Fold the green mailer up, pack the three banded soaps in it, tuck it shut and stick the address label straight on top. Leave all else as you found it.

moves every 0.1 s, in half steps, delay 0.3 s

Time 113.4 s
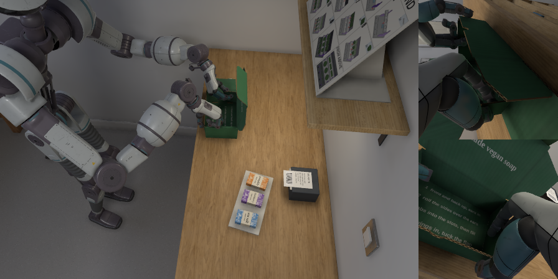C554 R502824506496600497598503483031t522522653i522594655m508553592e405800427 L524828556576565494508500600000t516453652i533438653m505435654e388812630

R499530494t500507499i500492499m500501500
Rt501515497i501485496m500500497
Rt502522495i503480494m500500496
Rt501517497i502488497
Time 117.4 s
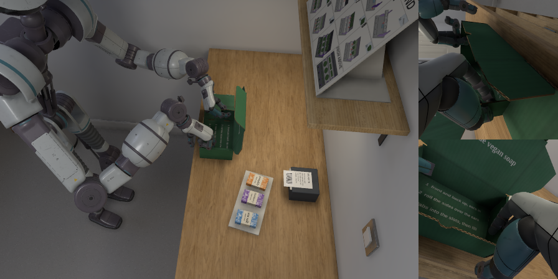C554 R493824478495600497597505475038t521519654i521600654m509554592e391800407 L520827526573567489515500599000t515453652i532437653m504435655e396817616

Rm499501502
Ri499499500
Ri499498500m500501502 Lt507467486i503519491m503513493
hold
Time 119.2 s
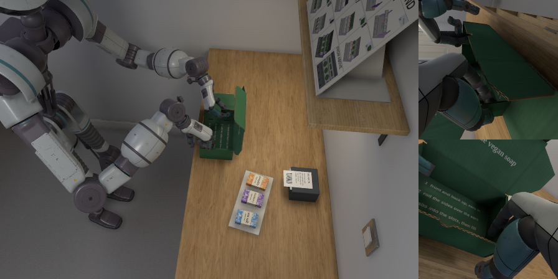C554 R492824477496600497597503475036t521519654i521596654m509554593e390801406 L519825526573568489515500599001t515456653i531435653m507433655e397817616

R502496503505500509500 L470458513496500525500t504501501m499495500
R504490507508496507500 L466460525493502527500i499497501
R509492516516486504500 L457468546488504530500t501498500
R510504524521480504500i500501500m500500499 L448478565482506533500t501499500e476482542
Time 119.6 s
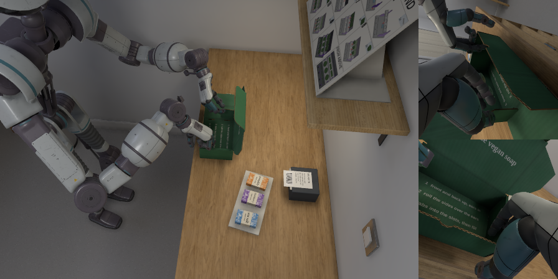C554 R492824478495600497597504475036t521519654i521596654m509554593e391801407 L513817527563577487515504599013t518460653i531429654m507426655e401814618

R510518533525478504500m500499499 L444486574482506536500e467486542
R511526535524480505500 L443496570482506536500e464490537
R508538525519486510500 L444516558482508536500
R505542516513494511500 L446534546480508537500
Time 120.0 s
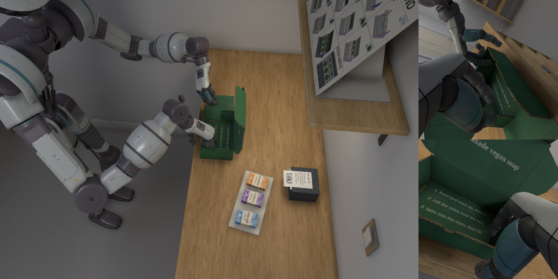C554 R494823481491599506598510483037t521519654i521597654m509555594e391801407 L504810535545587479516516598014t521459653i530426655m506425655e400811625

R501540506508500509500 L450548534480506537500
R498536504506502506500 L462560522482506536500
R497530502 L483570507482506533500
R497530502501500502500 L501570497485506530500
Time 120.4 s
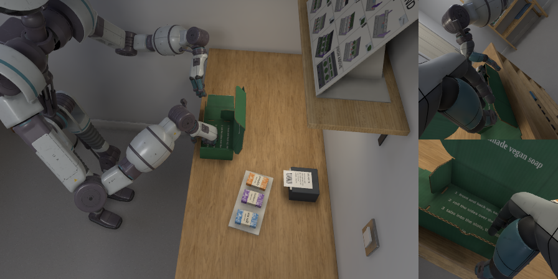C554 R495829487484597518598517495037t521519654i521598654m509554593e390802409 L491812547522591465515533593014t521459653i530426655m506425655e392810631

R497532502 L508552493490504519500
R497532502 L508526498497502511500
L504510500
R492530502i500505502
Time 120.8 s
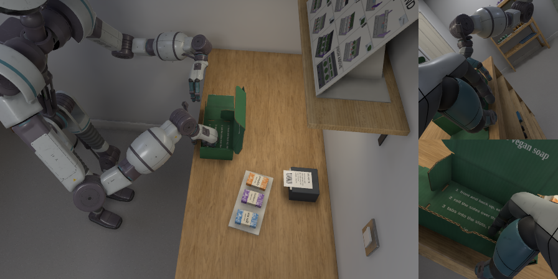C554 R495832487484597520598517495036t521519654i521596654m509554593e388804410 L485824549499588452510548587014t521459653i530426655m506425655e389813628

hold
Ri500506502
hold
Ri500507501
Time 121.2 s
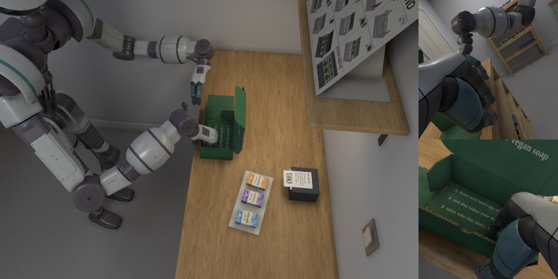C554 R496832487486597520599516495035t521519654i521594654m509554593e388804410 L485828548495587451508549587014t521459653i530426655m506425655e390813627

L516504491
Ri500508501 L535510480500498500500
Ri500508501 L550508475
Ri500508501 L560504479504498500500
Ri500509501 L559498475511500498500
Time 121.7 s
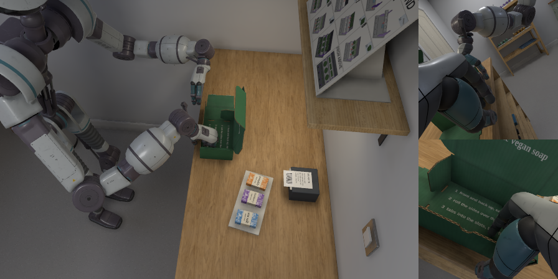C554 R496832487486597520599515495035t521519654i521595654m509554593e388804409 L486828548495587451508549587014t521459653i530426655m506425655e391813627

L553498464517500497500
Ri500510501 L548498456518498499500m499500500
L545498451518498499500
L542498448517500497500
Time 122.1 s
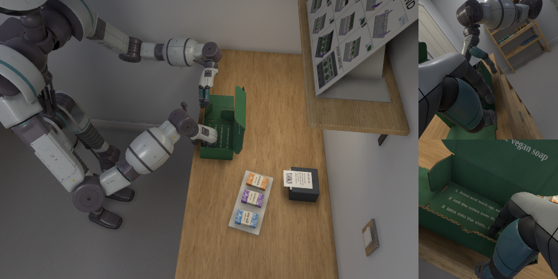C554 R496832487486597520599515495035t521519654i521595654m509554593e388804409 L496829543495589454508546588013t521459653i530426655m506425654e401812622

Ri500511501 L536498447515500498500
L521500448515498498500
Ri500512501 L503500450513498499500i500499500e519502473
L488500456508500498500i500498500
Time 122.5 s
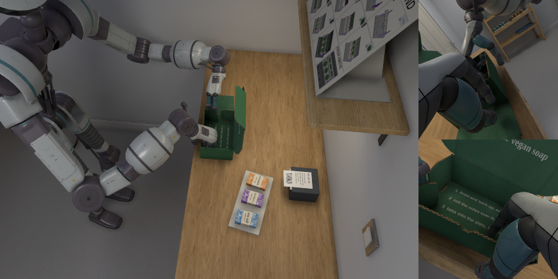C554 R496832487486597520599515495035t521519654i521595654m509554593e388804409 L505828534496594466508535593013t521459653i530426655m505426654e413809617

L481500467
Ri501513501 L478502478502500499500i500498500
L475502485
L480504489
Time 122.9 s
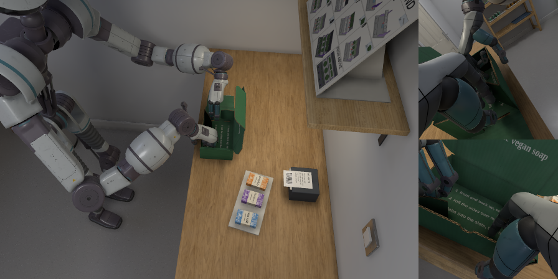C554 R495832487486597520599515495035t521519654i521595654m509554593e388804410 L506828524497597474508526596013t521459653i530426655m505425654e418809611

Ri500514501 L487504494
L503502501498500501500
L516502512497500502500
Ri500515501 L528500532494500501500i501497501
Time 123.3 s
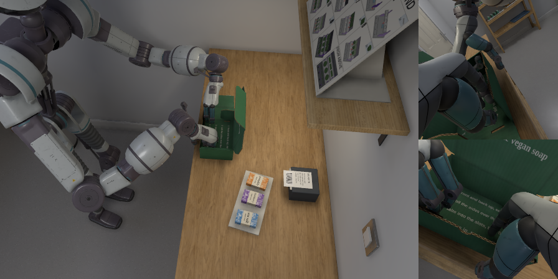C554 R495832487486597520599515495036t521519654i522596655m509554593e388804409 L501827520498597475508525596013t521459653i530426654m505425654e415810611

Ri500515500 L537498555494500501500
L534498575492500502500
L524496585491500501500
Ri500515500 L513496571493500500500i500501499
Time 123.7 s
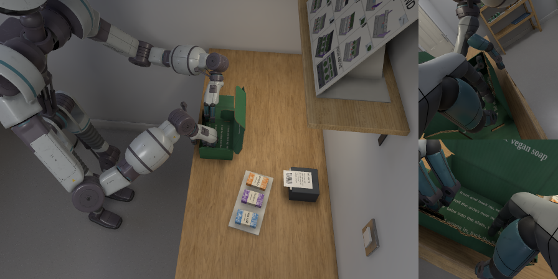C554 R495832487486597520599515495036t521519654i522596655m509554593e388804409 L502827523497596473508527596014t521459653i530424655m505425654e415810612

Ri500516500 L509498548496500500500
L506502522i499501500
hold
Li500501500
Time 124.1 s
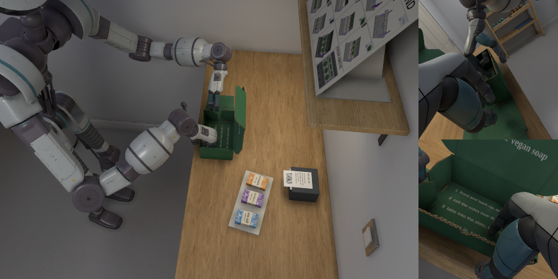C554 R495832487486597520599515494036t521519654i521596655m509554593e388804409 L507825538497594467508533594014t521459653i530424655m505425654e414807619

hold
Ri500516500
hold
hold
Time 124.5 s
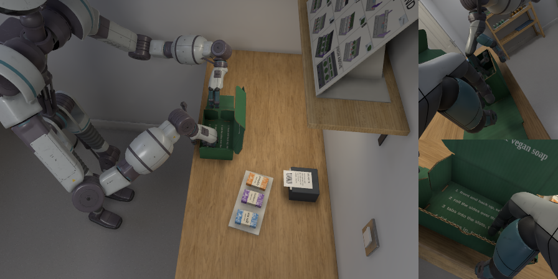C554 R495832487486597520599515495036t521519654i521597654m509554593e388804409 L507825541497594466508534594014t521459653i530425655m505425654e413807620

L505506501
hold
Ri500516500
hold
Ri500517500
R498528501 L509502511499500503500t500503500i500497500m500497500
R496516500 L519490552496494505500t500506500i500493500m500493500
R495502496 L531478589494486506500t500509500i500490500m500491500
R498484492496500505500 L539468602491482508500t501511500i500489500m500490500
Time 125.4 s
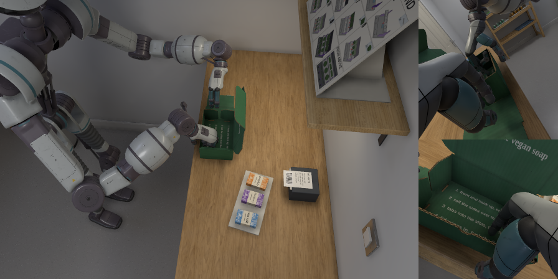C554 R495832487486597520599515495036t521519654i521597654m509554593e388804409 L507825541497594466508534594013t521459653i530426654m505425654e413807620

R501468486489502497500i500509500e514480485 L540472588491484508500t501511500i500489500m500489500
R502460476481504488500i500493501 L533492562493492504500t500511500i500489500m500489500
R500466465478504483500i500486500 L518522536497504499500t500510500i500490500m500490500
R501474467479504484500i500487500 L504548519499514494500i500494500
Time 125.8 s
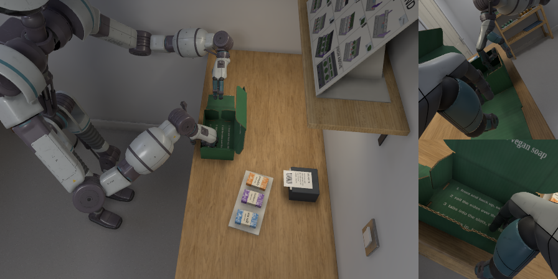C554 R494830487484597519598517495043t521519654i521612655m509554593e388804409 L512821556497592462499538592032t521468653i530416654m505416654e412804626

R503482470481506490500 L497556511500518493500
R506500478486506496500i500497500 L495544507500514496500
R507514484490506503500 L498522504
R503524489494506506500 L498510501502502499500
